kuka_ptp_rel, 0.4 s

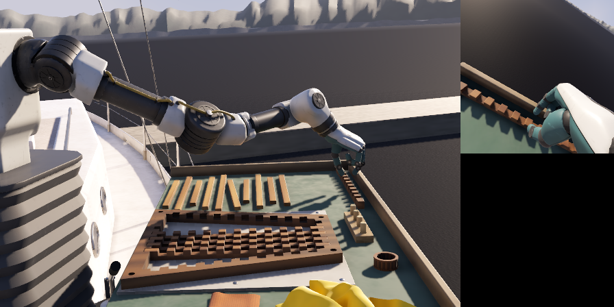R joints 30 53 52 21 -61 55, 434 -759 50, 17 3 -99, 25 -97 1, 10, tips 15 29 124, 16 64 125, 6 44 74, -10 40 66, -21 39 60. Torso joints 391. Base. Camera -1118 -902 448, 93 28 -21, 28 -96 -5

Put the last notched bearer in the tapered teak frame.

PTP_REL {A1 -0.37, A2 -1.49, A3 -2.35, A4 -1.10, A5 2.83, A6 0.27}
